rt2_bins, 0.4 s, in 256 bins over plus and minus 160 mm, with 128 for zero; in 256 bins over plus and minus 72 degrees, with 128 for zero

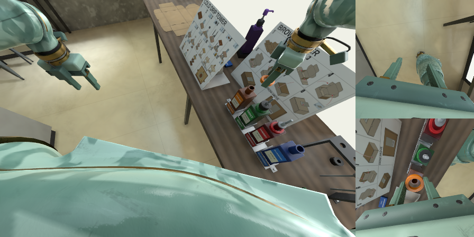R 499 -234 243, -1 -1 -100, -92 40 0, 45. L 343 420 212, 0 0 -100, 22 -98 0, 64. Base. Camera 121 14 566, 42 10 -90, 22 -97 0

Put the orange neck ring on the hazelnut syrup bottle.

0 138 142 96 128 128 128 157 128 128 128 128 128 128 106 128 128 128
